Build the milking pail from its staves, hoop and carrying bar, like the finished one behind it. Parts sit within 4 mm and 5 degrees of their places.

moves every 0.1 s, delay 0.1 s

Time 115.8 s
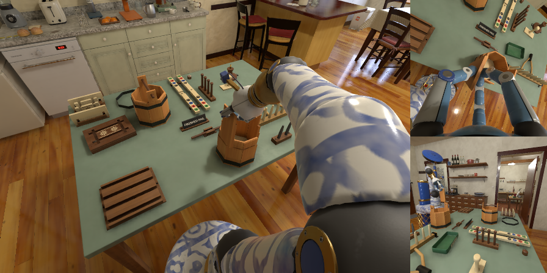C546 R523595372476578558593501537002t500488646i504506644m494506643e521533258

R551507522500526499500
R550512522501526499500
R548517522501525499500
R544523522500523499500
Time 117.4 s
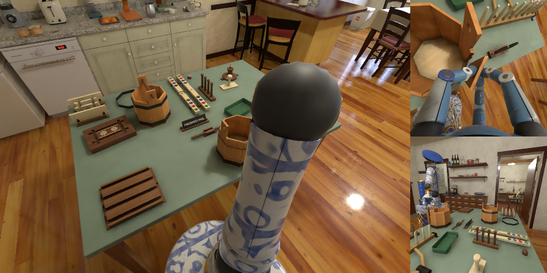C546 R559636393520578559595500467002t500488646i504506644m494506643e522534299

R499499501
R497500502499500501500
R496501503
R495501503499499500500
R495501503499499500500
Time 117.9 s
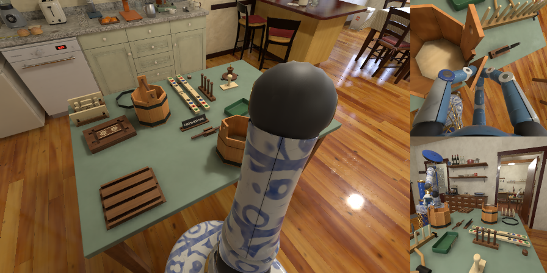C546 R558637394519579559595501468002t500488646i504506644m494506643e521535300

R495501502
R495501502
R495500502
R495500502
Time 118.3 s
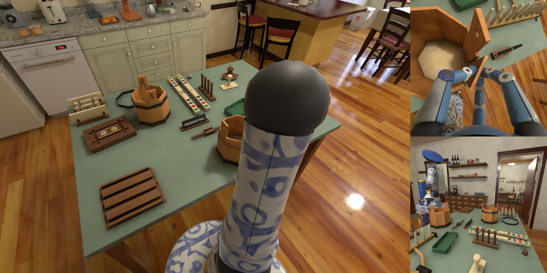C546 R555637395519579558595501468002t500488646i504506644m494506643e520535301

R496501501
R498503500
R500504500
R500505500
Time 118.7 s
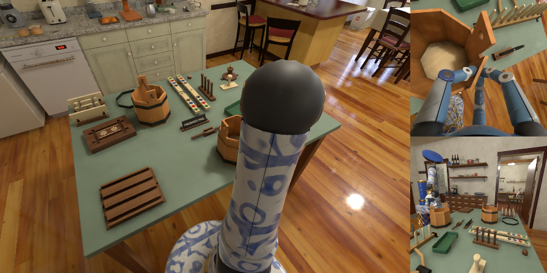C546 R554638396519579558595501468002t500488646i504506644m494506643e520535302

R500505500
R500505500
R500505499
R500505500
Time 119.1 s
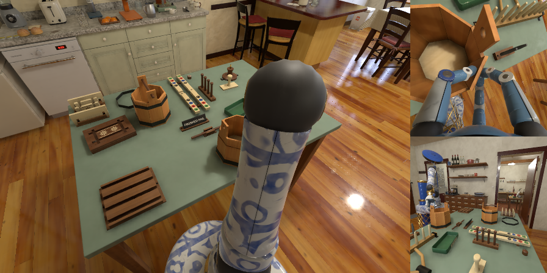C546 R554640396519579558595501468002t500488646i504506644m494506643e521536303

R499505500
R500505500
R500506500
R500506500
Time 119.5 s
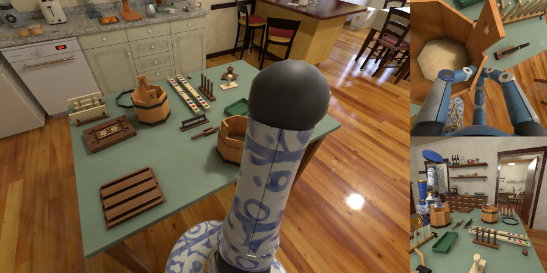C546 R554643396519579558595501468002t500488646i504506644m494506643e523536305

R500505500
R500505500
hold
hold
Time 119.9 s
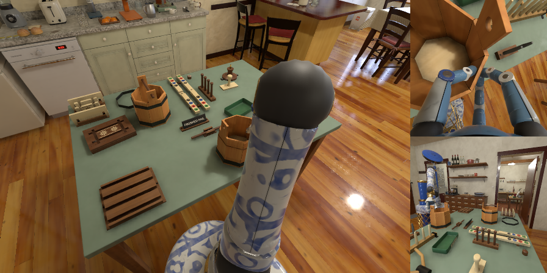C546 R554645396519579558595501468002t500488646i504506644m495506643e525537305

hold
Rt500524485i475483477m524484479
Rt500510495i488492492m511493493
R500500500t500499500i500500501m500500501
Rt500499500i501500500m499500500
Rt500499499i501501499m499501499
Rt500499499i501501499m499501499
Rt500496500i504502500m497502500
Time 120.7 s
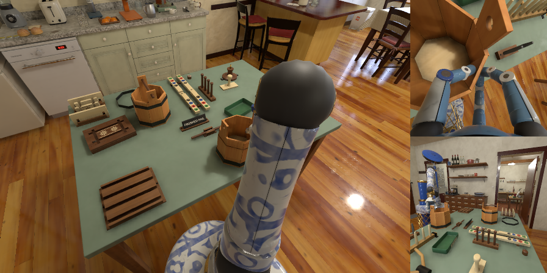C546 R554645396519579558595501468008t500485646i507507645m492507644e525537305

Rt500489501i512505501m490504502
Ri512505501m489504502
Rt500495500i510504501m490504502
Rm494502501
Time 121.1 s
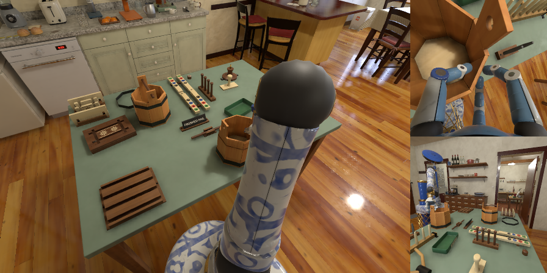C546 R554645396519579558595501468025t500476647i515511645m485510645e525537305

R500498500t500499500i505502501m495502501
R499493499t500493500i509504500m491504500
R499487499t500487500i513506500m488507500
R499481498t500483500i515508500m485509500
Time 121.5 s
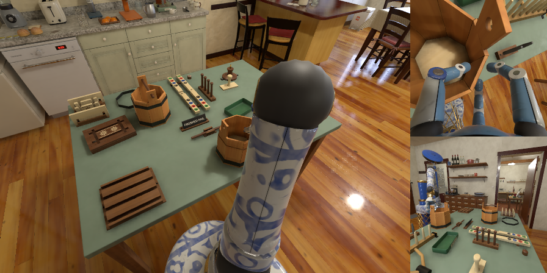C546 R554643395519579558595501468041t500471646i525515646m475514646e522536304

R499478498t500482500i516509500m484509500
R499475497t500485500i514508500m486508500
R499472497
R499468497m495503500
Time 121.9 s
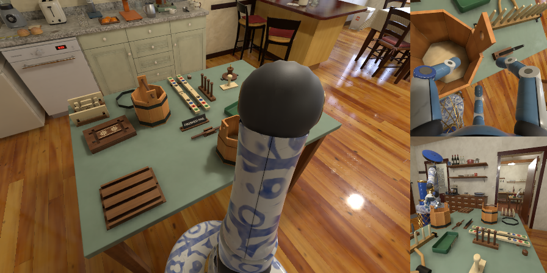C546 R553633394519579558595501468082t500450647i542524646m458524647e517534297

R498465497500500501500
R491466500500500503500
R481470504500500505500
R467476509500500507500
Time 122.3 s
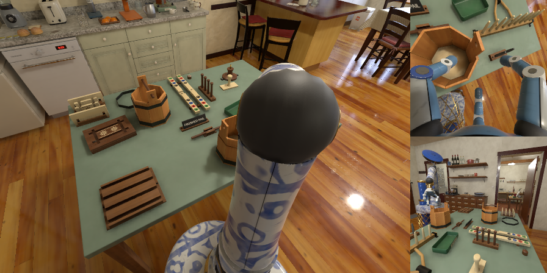C546 R550619394516579559595504468088t500448646i545526646m455526647e517532288

R456481512501500510500
R450485513502500512500
R448490513503499512500
R448493513503499512500
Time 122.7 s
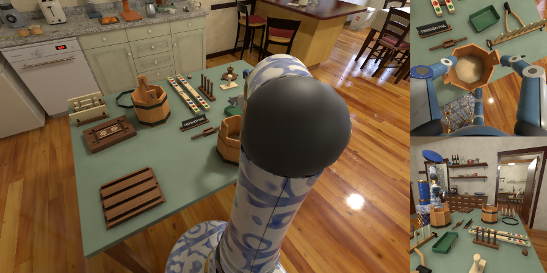C546 R534612398506580560593516468088t500448646i545526646m455526647e517532286

R448495513503500512500
R447496513503500512500
R447497513504500513500
R448498512505500513500
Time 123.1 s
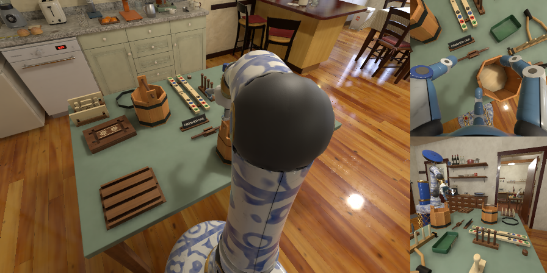C546 R508609405491577563588536470088t500448646i545526646m455526647e513532289

R448499512505500512500
R447500512505501512500
R447501513506501511500
R448501513505500510500
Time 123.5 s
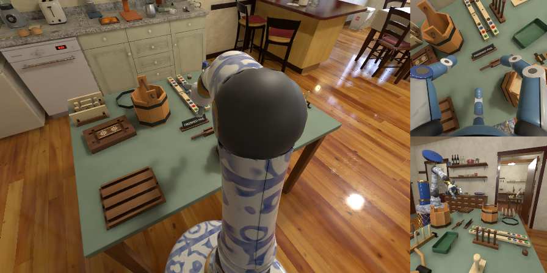C546 R485609410479569569580553472088t500448646i545526646m455526647e508533294

R450501512504500508500
R458501510
R468501507502500502500
R483500504
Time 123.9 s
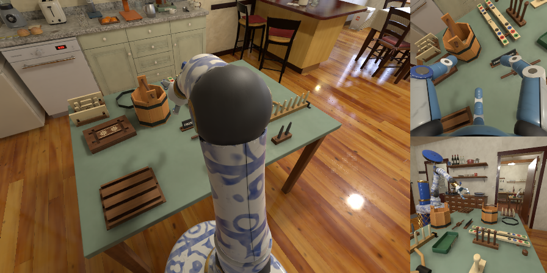C546 R465609415473564572575561474088t500448646i545526646m455526647e501536299

R495499501
hold
hold
hold
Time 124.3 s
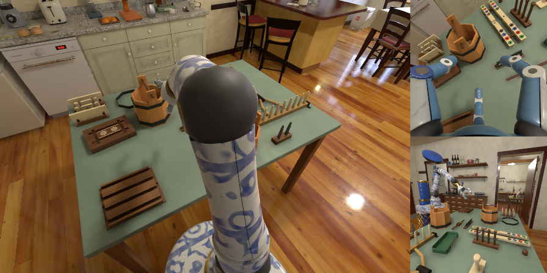C546 R463609416472563572575562475088t500448646i545526646m455526647e500536299

hold
R501500500
hold
hold
R501500500
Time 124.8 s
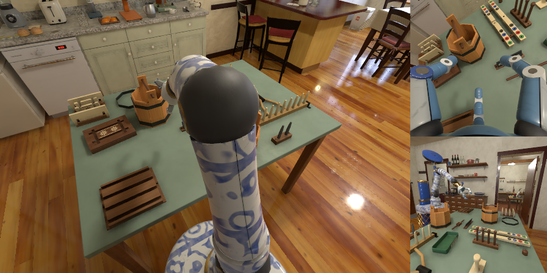C546 R463609416472563573575562475088t500448646i545526646m455526647e500536299

hold
B499502498
B499505496
B498508494
